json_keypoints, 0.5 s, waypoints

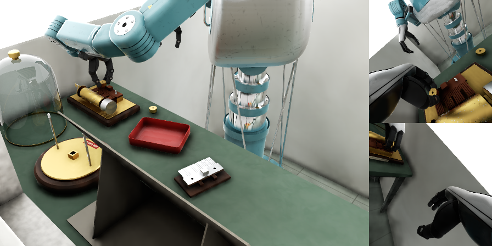R 322 -89 95, 0 0 -100, 100 0 0, 55, tips 15 12 124, 21 82 126, 4 82 125. L 467 196 69, 0 1 -100, 41 91 0, 16, tips 15 -30 124, 24 -60 125, 7 -63 125. Base. Camera -24 1139 617, 19 -80 -57, -98 -22 -1
{"right": {"points": [322.5, -88.9, 214.7, 285.1, -88.8, 94.8, 359.8, -88.8, 94.7], "thumb": [15.2, 12.1, 124.2], "index": [21.1, 81.8, 125.6], "middle": [4.2, 82.0, 125.4]}, "left": {"points": [467.5, 194.9, 189.3, 474.5, 212.1, 69.4, 459.8, 179.3, 69.2], "thumb": [14.9, -30.4, 124.1], "index": [24.4, -59.8, 125.1], "middle": [6.5, -62.7, 124.9]}, "base": [0.0, 0.0, 0.000]}

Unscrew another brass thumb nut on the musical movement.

{"right": {"points": [322.8, -89.0, 214.7, 285.1, -89.0, 94.7, 360.4, -89.0, 94.7], "thumb": [15.3, 11.4, 124.4], "index": [21.1, 82.6, 125.7], "middle": [4.2, 82.2, 125.4]}, "left": {"points": [468.0, 195.3, 189.4, 461.9, 204.6, 69.5, 473.1, 187.6, 69.3], "thumb": [16.9, -48.4, 118.1], "index": [22.4, -50.8, 122.1], "middle": [5.5, -53.7, 120.9]}}
